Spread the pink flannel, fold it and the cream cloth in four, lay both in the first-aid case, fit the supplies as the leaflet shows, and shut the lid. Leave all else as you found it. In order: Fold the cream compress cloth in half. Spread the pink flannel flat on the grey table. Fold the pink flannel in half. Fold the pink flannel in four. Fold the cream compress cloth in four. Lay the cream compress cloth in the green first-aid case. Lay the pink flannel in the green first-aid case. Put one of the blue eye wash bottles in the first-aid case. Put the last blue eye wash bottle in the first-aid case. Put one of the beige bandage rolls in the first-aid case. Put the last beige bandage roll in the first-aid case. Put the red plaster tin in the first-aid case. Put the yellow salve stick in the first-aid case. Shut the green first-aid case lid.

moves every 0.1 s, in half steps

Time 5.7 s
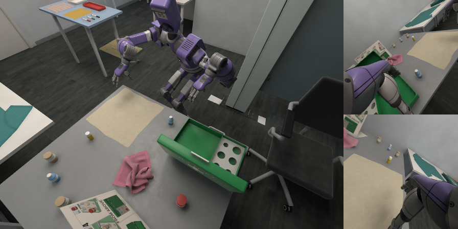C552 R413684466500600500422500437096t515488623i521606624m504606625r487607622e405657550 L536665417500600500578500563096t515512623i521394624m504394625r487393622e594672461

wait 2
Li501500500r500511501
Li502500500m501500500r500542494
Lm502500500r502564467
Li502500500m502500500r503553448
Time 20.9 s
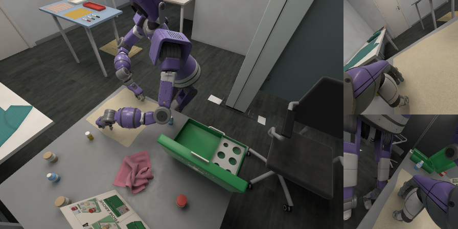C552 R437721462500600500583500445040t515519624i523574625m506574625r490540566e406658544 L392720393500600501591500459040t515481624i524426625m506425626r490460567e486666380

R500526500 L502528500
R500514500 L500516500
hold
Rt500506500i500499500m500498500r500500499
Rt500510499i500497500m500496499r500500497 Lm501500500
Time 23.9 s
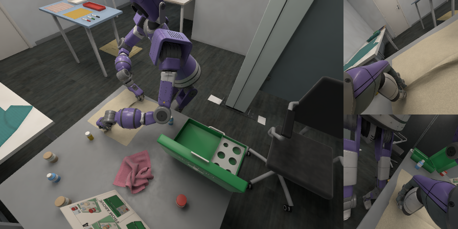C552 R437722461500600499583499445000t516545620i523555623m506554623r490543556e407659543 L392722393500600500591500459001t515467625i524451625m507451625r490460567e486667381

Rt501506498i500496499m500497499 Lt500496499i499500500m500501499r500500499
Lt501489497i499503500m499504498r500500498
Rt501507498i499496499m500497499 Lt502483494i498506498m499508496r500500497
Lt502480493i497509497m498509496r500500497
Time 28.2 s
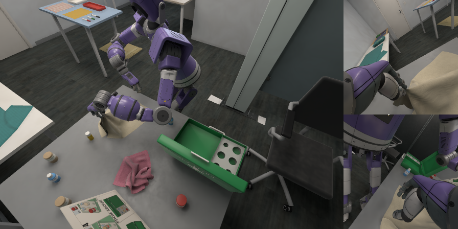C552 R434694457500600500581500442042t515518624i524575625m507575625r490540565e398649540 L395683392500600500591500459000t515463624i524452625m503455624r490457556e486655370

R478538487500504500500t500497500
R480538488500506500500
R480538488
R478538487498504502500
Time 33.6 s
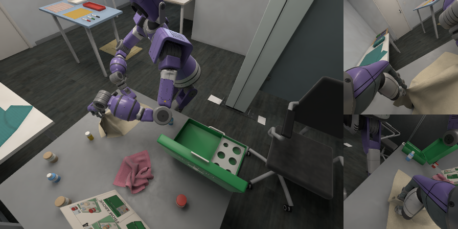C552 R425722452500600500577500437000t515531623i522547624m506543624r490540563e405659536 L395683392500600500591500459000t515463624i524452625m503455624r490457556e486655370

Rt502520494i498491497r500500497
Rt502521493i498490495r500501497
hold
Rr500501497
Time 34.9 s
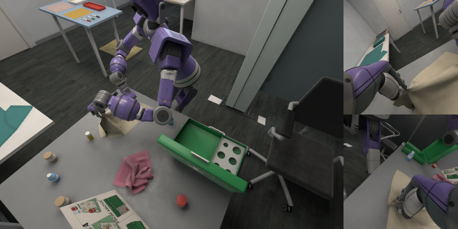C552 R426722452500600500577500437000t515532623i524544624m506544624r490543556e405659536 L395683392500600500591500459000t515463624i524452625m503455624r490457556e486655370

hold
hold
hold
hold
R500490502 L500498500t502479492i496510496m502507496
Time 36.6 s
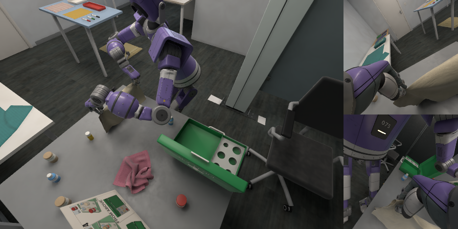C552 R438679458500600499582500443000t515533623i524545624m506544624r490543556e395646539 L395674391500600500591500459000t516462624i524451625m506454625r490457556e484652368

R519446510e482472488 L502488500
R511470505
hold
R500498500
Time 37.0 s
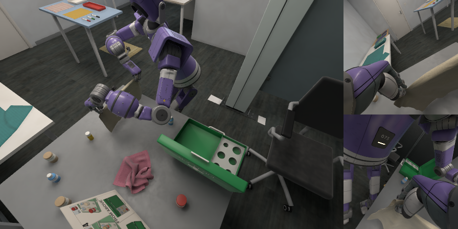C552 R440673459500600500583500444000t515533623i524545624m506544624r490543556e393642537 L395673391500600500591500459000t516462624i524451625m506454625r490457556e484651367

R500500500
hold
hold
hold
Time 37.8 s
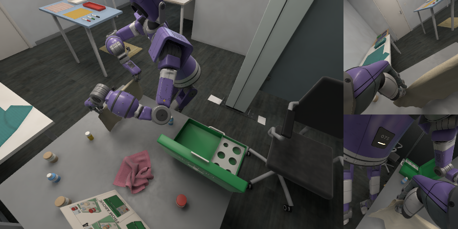C552 R440673459500600500583500444000t515533623i524545624m506544624r490543556e393642537 L395673391500600500591500459000t516462624i524451625m506454625r490457556e484651367

hold
hold
hold
R481510512 L481510512
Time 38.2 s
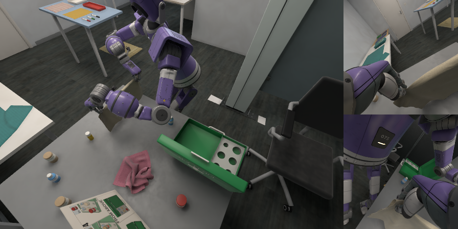C552 R440673459500600500583500444000t515533623i524545624m506544624r490543556e393642537 L395673391500600500591500459000t516462624i524451625m506454625r490457556e484651367

R461524525 L461524525
R443536540 L440536538
R431546545 L431546545
R431556545 L431556545
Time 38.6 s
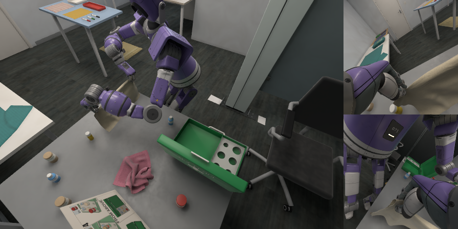C552 R427682468500600500583499444000t515533623i524545624m506544624r490543556e397641550 L382682400500600501591500458000t516462624i524451625m506454625r490457556e473656374

R437564542 L437564540
R443570540 L440570538
R444576537 L444574535
R446578535 L448578535
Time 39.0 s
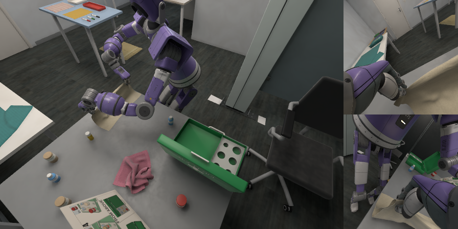C552 R415697476501600500583499444000t515533623i524545624m506544624r490543556e402642558 L370697408501600501591500458000t516462624i524451625m506454625r490457556e463661383

R448578533 L450578535
R450576533 L450578533
R452570532 L451572530
R457558528 L457558528
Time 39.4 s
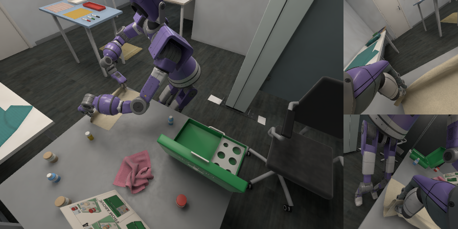C552 R404713483501600500583499444000t515533623i524545624m506544624r490543556e405646560 L359713415501600501591500458000t516462624i524451625m506454625r490457556e454663394

R465548525 L463548525
R470538520e497502494 L468536520498500502500
R474532517 L474532517
R483516510 L485516508
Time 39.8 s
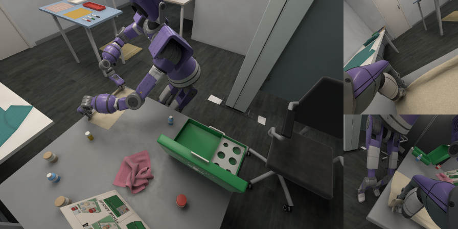C552 R398721487500600500583499444000t515533623i524545624m506544624r490543556e405647559 L353721419500600500591500458000t516462624i524451625m506454625r490457556e447662402

L496506502
R500500500
hold
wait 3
Rt502517494i497494497m499495496r500500501 Lt502480492i497509496m499507495r500500501
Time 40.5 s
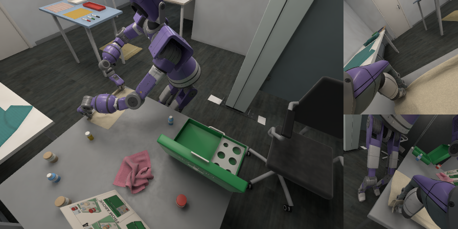C552 R397721487500600500583500444000t515533623i524545624m506544624r490543556e405647559 L353721419500600500591500458000t516462624i524451625m506454625r490457556e447662403

Rt501506498i500506501m500508500r500499504 Lt500494497i500496500m501494499r500502504
Rt500493501i500521502m500521501r500500507 Lt500511500i501482501m501479501r500503507
Rt500487502i502526502m500525502r500498509 Lt499517501i500478501m501475502r500501506
Rt499485502i500520500m500521501 Lt499520501i500480500m501479501r500501506
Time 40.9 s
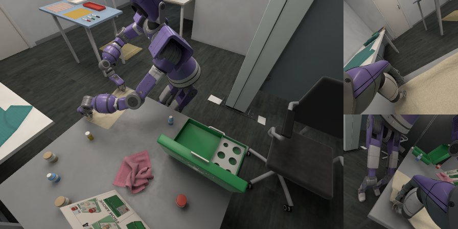C552 R397721488500600500583500444017t515530624i524562626m506562625r490542562e405647559 L353721419500600500591500458016t515469624i524437626m506437625r490460562e447662403

Ri499511499 Lt500511500i499490499r500500504
Rt500497500i499503499m500504500 Lt500503500m501497499
hold
Lr500500501
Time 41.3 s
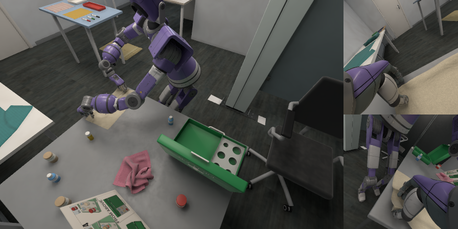C552 R397721488500600500583500444036t515521624i524572625m506573625r490541566e405647559 L353721419500600500591500458036t515479625i523428625m507427625r490460566e447662403

hold
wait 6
R500486500 L500488500
R500462500 L498466500
R494446503500502500500 L499442504
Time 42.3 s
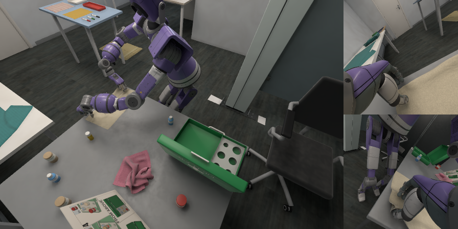C552 R397717488500600500583500444036t515521624i524572625m506573625r490541566e405645560 L352718419500600500591500458036t515479625i523428625m507427625r490460566e447662402

R485444508500508500500 L497430510500498500500
R466456518500518500500 L496426529500494500500
R449478527500528498500 L493426553500488500500
R440496532500536498500 L493430573500484498500
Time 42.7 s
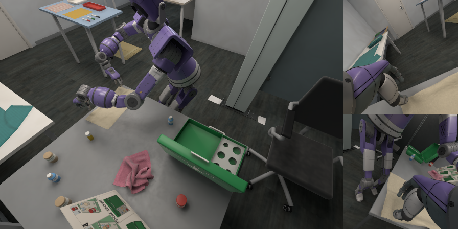C552 R391708491500600500575500434036t515521624i524572625m506573625r490541566e405641565 L352702425499600500593501463036t515479625i523428625m507427625r490460566e446660401

R438502534500536500500 L494434581500482498500
R436500532500536502500 L497438589500482500500
R438500532500536500500 L503448590500482500500
R438500532500536500500 L510458594500480500500
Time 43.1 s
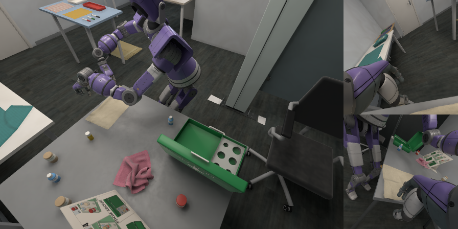C552 R377708498501600499555499416036t515521624i524572625m506573625r490541566e407639568 L351689444500600500597500476036t515479625i523427625m507427625r490460566e441660409

R436500532500536500500 L515468599500478500500
R438500532500536500500 L519482602500478500500e482498553
R436500532500536502500 L523494604500478500500e478486537
R438500532502536502500 L528510597500478500500e477480527
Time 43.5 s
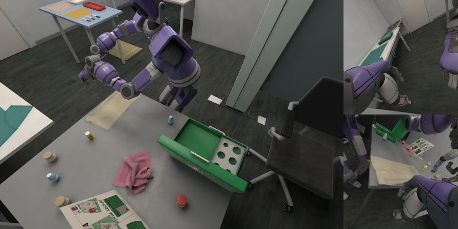C552 R365709504501600499533499406036t515521624i524572625m506573625r490541566e408638570 L355685463500600499599500490036t515479625i523427625m507427625r490460566e437659420

R437500530500536500500 L532526593502476500500e479482529
R439500530500536500500 L533542589502478500500e482484533
R436500532500536502500 L537556584500478498500e483484538
R438500532500534502500 L535564572500480498500e487484538
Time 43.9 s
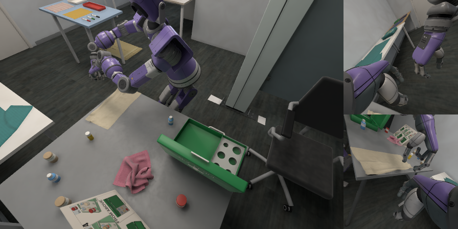C552 R350708512500600499503499400036t515521624i524572625m506573625r490541566e407638569 L363693485500600499600500509036t515479625i523427625m507427625r490460566e433656427

R438500532500536500500 L534570562502480500500e489486540
R436500532500536500500 L529566551502484500500e495494539
R438500532500536502500 L521552536502488500500e503504536
R445500529502532502500 L513532521
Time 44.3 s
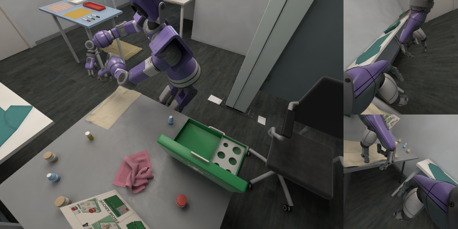C552 R337709519501600499477499403036t515521624i524572625m506573625r490541566e404638566 L369707496500600500598500521036t515479625i523427625m507427625r490460566e432654436

R453498524502526502500 L507514509500498500500
R470502514500518500500 L502504502500498500500
hold
R498500500
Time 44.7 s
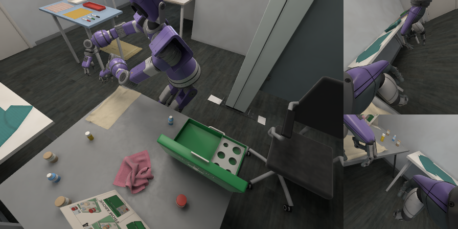C552 R329709523501600499463499407036t515521624i524572625m506573625r490541566e403638563 L370709497500600500597500522036t515479625i523427625m507427625r490460566e433655437

hold
hold
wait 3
B500500502
B501500508
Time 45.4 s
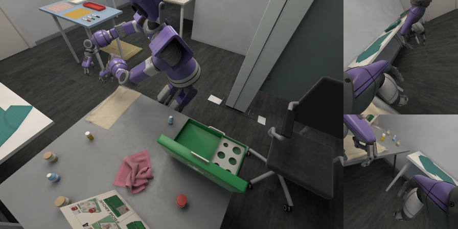C552 R330709523500600499464500407036t515521624i524572625m506573625r490541566e403638563 L370709497500600500598500522036t515479625i523427625m507427625r490460566e433655437

B502501517
B502501527
B503502536
B504502544
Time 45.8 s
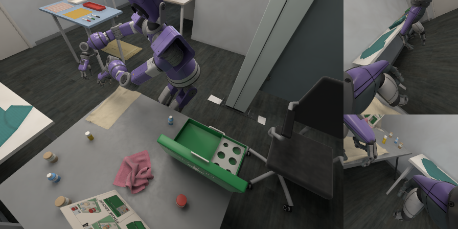C552 R326709509500600499471499404036t515521624i524572625m506573625r490541566e396638556 L368709487500600500596500530036t515479625i523427625m507427625r490460566e436655432

B505503551
B505503559
B506503566
B506503569
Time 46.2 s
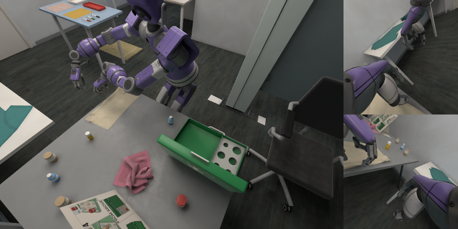C552 R322709478500600499488500401036t515521624i524572625m506573625r490541566e383638536 L368709463500600500589500546036t515479625i523427625m507427625r490460566e444655421

B507504574
B507504578
B507504582
B507504582
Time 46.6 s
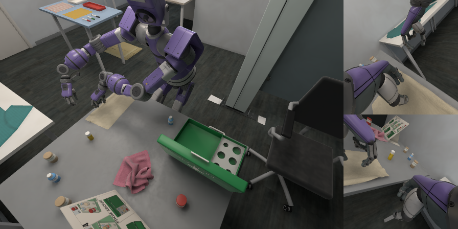C552 R326709436501600500511500401036t515521624i524572625m506573625r490541566e371638506 L373709432500600500576500565036t515479625i523427625m507427625r490460566e457655409

B507504582
B507504581
B507504579
B507504578
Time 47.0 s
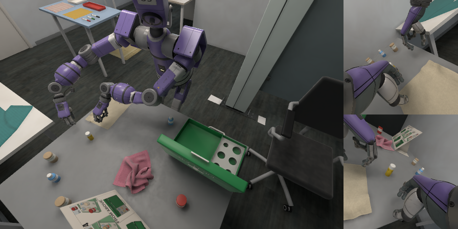C552 R339709395501600500535500406036t515521624i524572625m506573625r490541566e367638474 L386709402500600500558500581036t515479625i523427625m507427625r490460566e473655399

B507503573
B507503569
B506503563
B505503555
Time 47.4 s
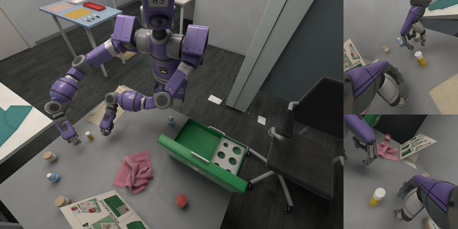C552 R359709362501600500554500416036t515521624i524572625m506573625r490541566e369638445 L403709379500600500540500592036t515479625i523427625m507427625r490460566e489655395

B504502549
B503502541
B503502532
B502501523
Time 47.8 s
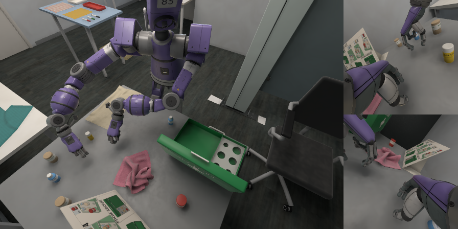C552 R372709346501600500563500422036t515521624i524572625m506573625r490541566e374638429 L415709369500600500529500596036t515479625i523427625m507427625r490460566e499655394

B501500514
B501500506
hold
B500500502
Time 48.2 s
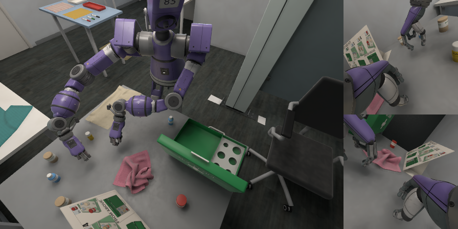C552 R377709341501600500566500425036t515521624i524572625m506573625r490541566e375638425 L418709365500600500525500597036t515479625i523427625m507427625r490460566e501655394

B500500504
B500500506
B501501507
B501501508
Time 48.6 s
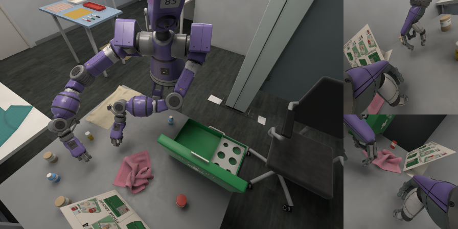C552 R379709340501600500567499426036t515521624i524572625m506573625r490541566e376638423 L420709364500600500524500597036t515479625i523427625m507427625r490460566e502655394

B501500509
B501500511
B501501512
B501501514
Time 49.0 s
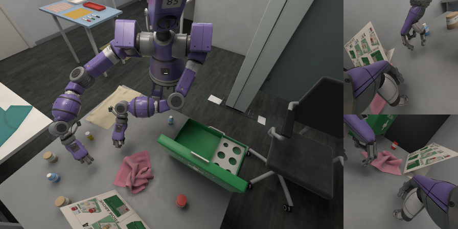C552 R383709336501600500569499428036t515521624i524572625m506573625r490541566e377638419 L423709362500600500521500598036t515479625i523427625m507427625r490460566e504655394

B501500514
B502500515
R498500500 B502501516
B501501517
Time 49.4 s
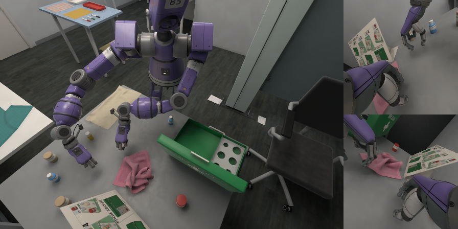C552 R389709330501600500573499431036t515521624i524572625m506573625r490541566e380638414 L428709358500600500516500599036t515479625i523427625m507427625r490460566e508655394

B501501517
B502501518
B502501518
L500500498 B502501518
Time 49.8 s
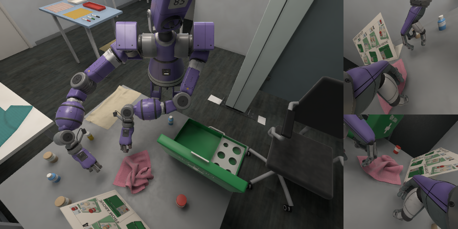C552 R396708325501600500576499435036t515521624i524572625m506573625r490541566e383638407 L434708355500600500512500599036t515479625i523427625m507427625r490460566e512655394

B501501517
B501500517
B502500518
B502501517
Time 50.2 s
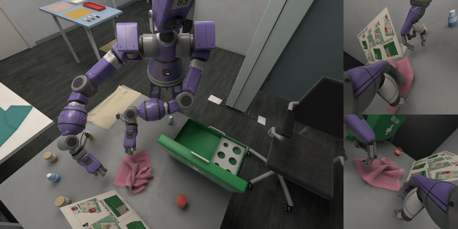C552 R405708320501600500579500439036t515521624i524572625m506573625r490541566e386638401 L441708351500600500506500600036t515479625i523427625m507427625r490460566e516655395

B502501516
B501501516
B501501515
B501501514
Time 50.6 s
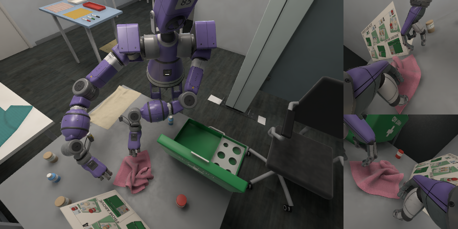C552 R412708315501600500582500443036t515521624i524572625m506573625r490541566e390638396 L447708348500600500501500600036t515479625i523427625m507427625r490460566e520655396

B501500513
B501500512
B501500511
B501501509
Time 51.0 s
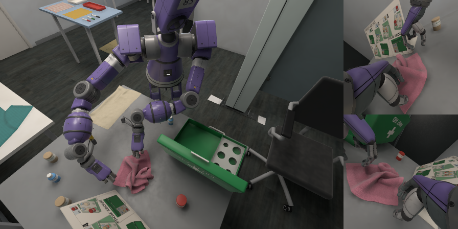C552 R418709312501600500584500446036t515521624i524572625m506573625r490541566e393638392 L451708346500600500497500600036t515479625i523427625m507427625r490460566e522655396

B501501508
B501500506
B500500505
hold
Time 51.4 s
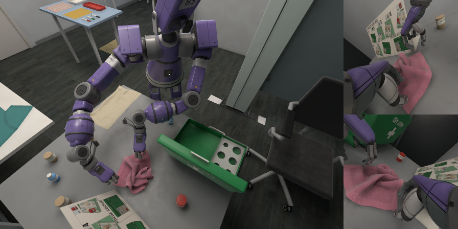C552 R421709310501600500585500448036t515521624i524572625m506573625r490541566e394638389 L454709345500600500495500600036t515479625i523427625m507427625r490460566e524655397

B500500502
hold
hold
hold
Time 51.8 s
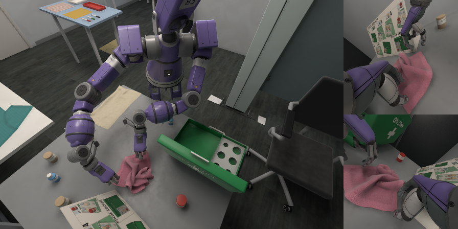C552 R422709310501600500585500448036t515521624i524572625m506573625r490541566e394638389 L454709345500600500495500600036t515479625i523427625m507427625r490460566e524655397

hold
hold
hold
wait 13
R514520498500504500500 L508520501500502500500
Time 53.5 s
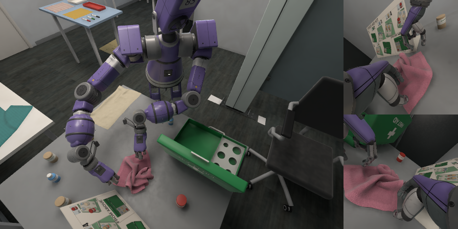C552 R422709310501600500585500448036t515521624i524572625m506573625r490541566e394638389 L454708345500600500495500600036t515479625i523427625m507427625r490460566e524655397

R526540499500508500500 L516540502
R534552500500508500500 L520552501500502500500
R532552498500508502500 L519552504500502500500
R520542499 L512542502500502500500
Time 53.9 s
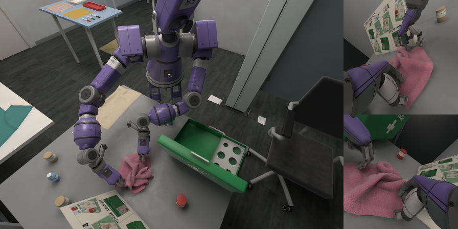C552 R428718309500600500582500443036t515521624i524572625m506573625r490541566e399643388 L458718345500600500497500600036t515479625i523427625m507427625r490460566e527659399

R508528501500502500500 L504530501
R500516500 L500516500
R500508500
Lm500500501
